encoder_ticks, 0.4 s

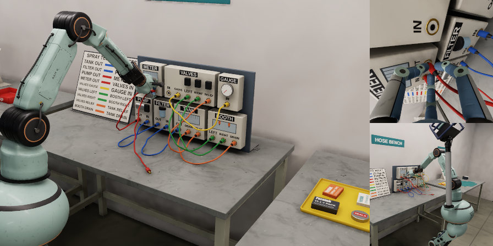R joints 4 23 102 126 19 73, 681 15 233, 83 20 -52, -56 37 -75, 17, tips 0 -14 147, 15 7 146, -16 8 147. Torso joints 256. Base. Camera -787 -1092 748, 79 50 -35, 53 -85 1
2095,2310,3210,3483,2263,2873,17,0,-14,147,15,7,146,-16,8,147,256,0,0,2048

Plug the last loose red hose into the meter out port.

2105,2306,3224,3444,2288,2891,15,0,-16,147,14,7,146,-14,8,147,256,0,0,2048
